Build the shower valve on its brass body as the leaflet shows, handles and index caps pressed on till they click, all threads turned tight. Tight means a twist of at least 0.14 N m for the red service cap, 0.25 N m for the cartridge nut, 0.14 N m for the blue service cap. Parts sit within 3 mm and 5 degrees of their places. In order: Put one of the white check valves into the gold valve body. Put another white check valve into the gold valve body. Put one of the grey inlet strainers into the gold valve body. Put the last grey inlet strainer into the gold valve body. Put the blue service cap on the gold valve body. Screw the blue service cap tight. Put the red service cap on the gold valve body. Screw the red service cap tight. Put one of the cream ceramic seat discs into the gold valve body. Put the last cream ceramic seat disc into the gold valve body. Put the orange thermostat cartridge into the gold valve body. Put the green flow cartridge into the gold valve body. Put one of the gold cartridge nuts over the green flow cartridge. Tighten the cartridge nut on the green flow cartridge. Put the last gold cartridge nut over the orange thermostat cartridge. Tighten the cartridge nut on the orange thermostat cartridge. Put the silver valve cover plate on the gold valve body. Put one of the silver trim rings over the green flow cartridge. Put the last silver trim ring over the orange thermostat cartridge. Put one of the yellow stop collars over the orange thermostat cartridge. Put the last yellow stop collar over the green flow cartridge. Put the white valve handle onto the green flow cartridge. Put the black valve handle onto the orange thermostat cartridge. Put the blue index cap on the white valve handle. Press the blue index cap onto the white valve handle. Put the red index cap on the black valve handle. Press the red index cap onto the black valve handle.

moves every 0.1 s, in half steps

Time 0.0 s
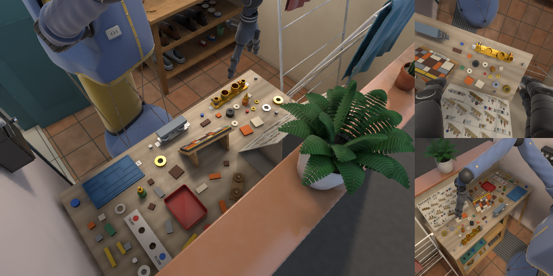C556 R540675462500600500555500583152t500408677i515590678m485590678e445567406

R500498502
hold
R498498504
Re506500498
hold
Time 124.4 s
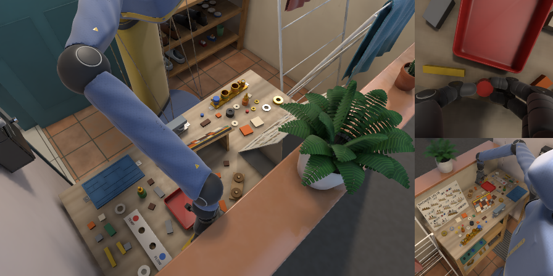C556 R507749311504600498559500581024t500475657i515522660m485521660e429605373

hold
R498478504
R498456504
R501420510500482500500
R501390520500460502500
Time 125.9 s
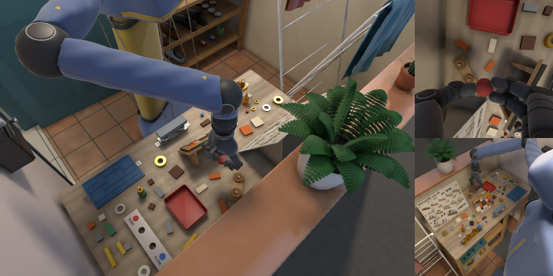C556 R520710369503600501421502561023t500475658i515521660m485521660e413592374

R533486636502418500500
R533486634502418500500
R533486636502418500500
R533486636502418500500
R531486634500418500500
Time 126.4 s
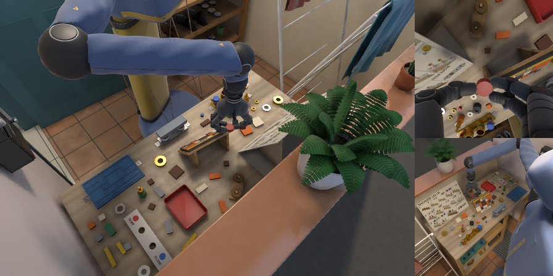C556 R529707404502600502400502491023t500475658i515521660m485521660e425592373

R531486634502418500500
R531486634502418500500
R533484634502418500500
R533484634502418500500
R533486632502420500500
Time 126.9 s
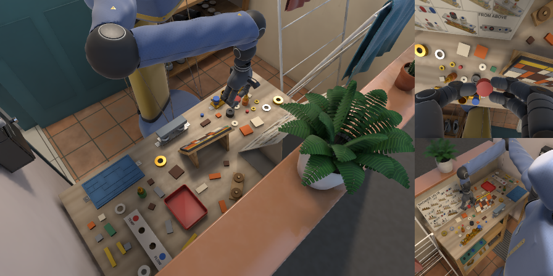C556 R537704439500600503434502425023t500475658i515521660m485521660e450593374

R533486632502420500500
R533484634502418500500
R531484634502418500500
R531486632500420500500
R531498632500420500500
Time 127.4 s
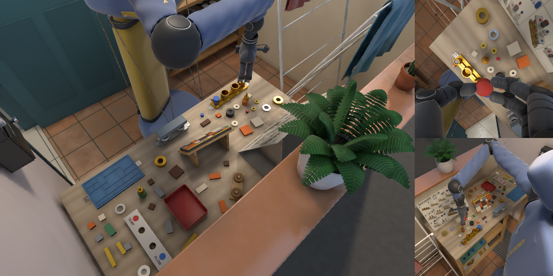C556 R546701474499600502503502400023t500475658i515521660m485521660e484594384

R530514630502420500500
R527542612502420500500
R522572591502422500500
R512594563502426500500e601436570
R506600536502434500500e582420557
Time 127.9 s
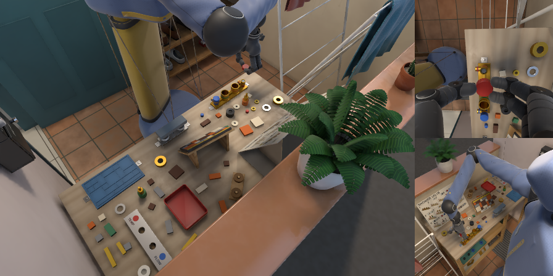C556 R551717498497600501565503424023t500475658i515521660m485520660e514599401

R505592514502446498500t500504500i500494498m500495498
R500574504502472500500
R498544496
R496528496
R498516500
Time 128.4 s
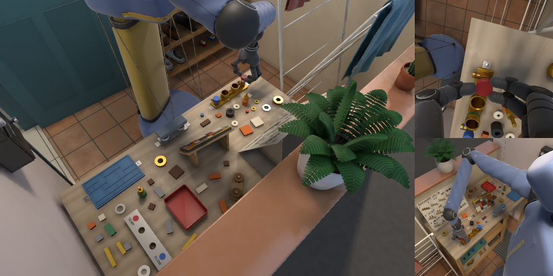C556 R551733498496600501579504439024t500474659i515521660m485520660e522598407

R500506504
R500500504
hold
hold
hold
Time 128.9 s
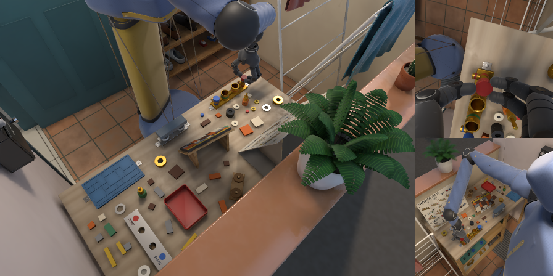C556 R552733499496600501579504439024t500474659i515521660m485520660e522599407

hold
hold
R500500502
hold
R498498502
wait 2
R498500502
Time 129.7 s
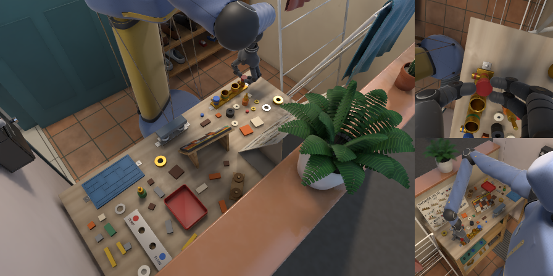C556 R552734498496600501579504439024t500474659i515521660m485520660e522599407

R498504504
R496508504
R496508504
R498508502
R500508502
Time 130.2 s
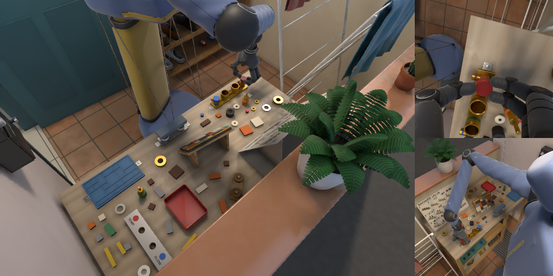C556 R551736499496600501579504439024t500474659i515521660m485520660e522601407

R500508502
R498508502
R498508502
R498506502
R498498502
